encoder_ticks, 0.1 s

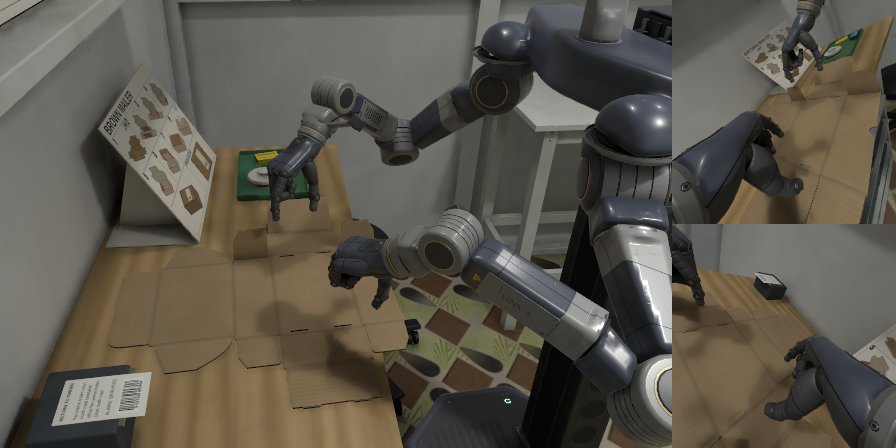R joints 44 53 -56 104 57 -80 10, 514 -113 109, 2 22 -98, 86 50 13, 49, tips 15 3 124, 15 90 125, 6 44 74, -10 40 66, -21 39 60. L joints 70 61 -82 119 72 -57 -1, 442 124 95, 13 -24 -96, -70 66 -26, 48, tips 15 -4 124, 15 -90 125, 6 -44 74, -10 -41 66, -21 -39 59. Torso joints 554. Base. Camera 595 849 678, -14 -84 -53, -99 16 0
2545,2646,1409,3232,2698,1139,2164,49,15,3,124,15,90,125,6,44,74,-10,40,66,-21,39,60,2849,2741,1110,3402,2868,1396,2042,48,15,-4,124,15,-90,125,6,-44,74,-10,-41,66,-21,-39,59,554,0,0,2048

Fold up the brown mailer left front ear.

2518,2637,1394,3240,2639,1138,2297,49,15,4,124,15,90,125,6,44,74,-10,40,66,-20,39,60,2894,2745,1120,3384,3005,1386,1855,48,15,-4,124,15,-90,125,6,-44,74,-10,-41,65,-21,-39,59,552,0,0,2048
